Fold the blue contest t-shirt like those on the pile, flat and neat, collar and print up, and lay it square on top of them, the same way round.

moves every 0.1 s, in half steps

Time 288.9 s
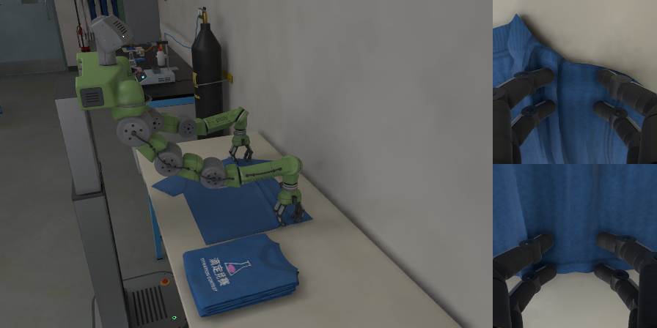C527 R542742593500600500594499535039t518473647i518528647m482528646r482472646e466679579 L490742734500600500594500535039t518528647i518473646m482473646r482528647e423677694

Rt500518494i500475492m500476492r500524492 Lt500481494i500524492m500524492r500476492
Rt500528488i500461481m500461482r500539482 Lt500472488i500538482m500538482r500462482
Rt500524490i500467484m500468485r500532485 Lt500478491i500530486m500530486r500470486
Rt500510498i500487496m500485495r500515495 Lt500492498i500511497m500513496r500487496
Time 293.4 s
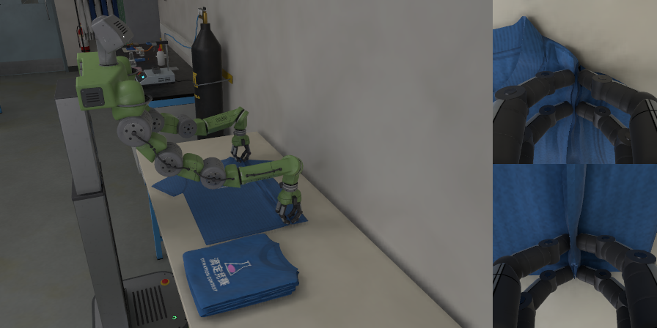C527 R542742593500600500594500535000t518492644i518508643m482508643r482492644e465679579 L490742734500600500594500535001t518510644i518493644m482492644r482509644e423677694

R497468499 L497470499
R499460498 L496460500
R498460496 L496458502
R497462497 L498462501
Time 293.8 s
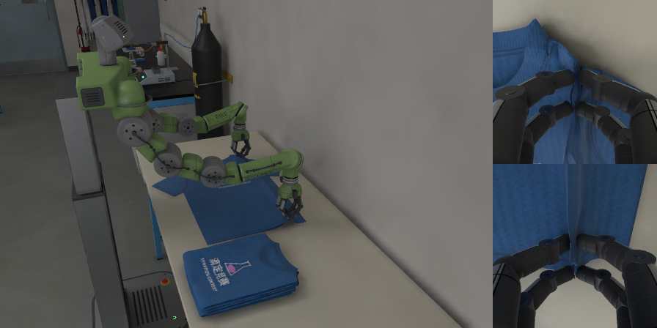C527 R542734593500600500594500535000t518492644i518508643m482508643r482492644e466678579 L490734734500600500594500535001t518510644i518493644m482492644r482509644e423676694

R497464497 L498464501
R499462498 L498462501
R499454498501500497500 L497456499501500497500
R497448499503500492500 L497448499504500494500
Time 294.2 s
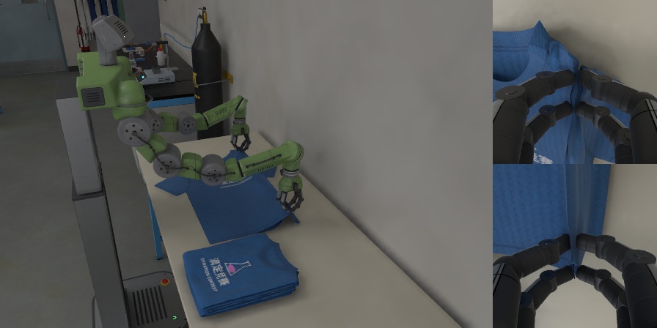C527 R542725593502600501594498535000t518492644i518508643m482508643r482492644e466676579 L490725734502600501594498535001t518510644i518493644m482492644r482509644e423673694

R496444500504500489500 L496442500505500491500
R496442500503500492500m500466477 L495444498502500490500
R497442499503500492500 L497444499502500490500
R499444498503500492500 L500444500503500492500
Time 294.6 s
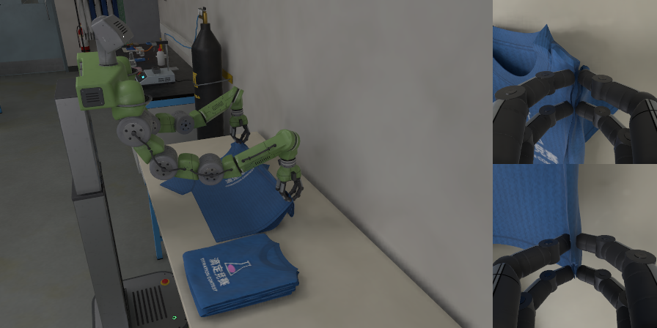C527 R542713593509599504593490535000t518492644i518508643m482508643r482492644e464675578 L490713734510599504593490534001t518510645i518493644m482492644r482509644e421672693

R499446498503500492500 L499444498503500492500
R498444501505500491500 L497444499503500492500
R497444499505500491500 L497444499503500492500
R497442499502500490500 L497442499505500491500
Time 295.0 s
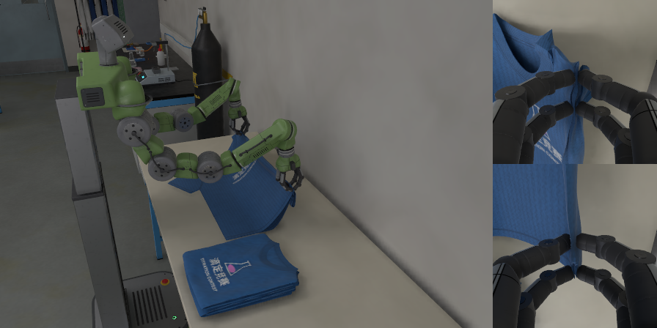C527 R543701593516598506592483534000t518492644i518508644m482508643r482492644e463672578 L490701734516599506592483534001t518510645i518493644m482492644r482509644e420669693

R497444499502502490500 L497444499502500490500
R497444499505500491500 L497446499502500490500
R497444499505500491500 L498444501503500492500
R497448499503500492500 L497448499503500492500
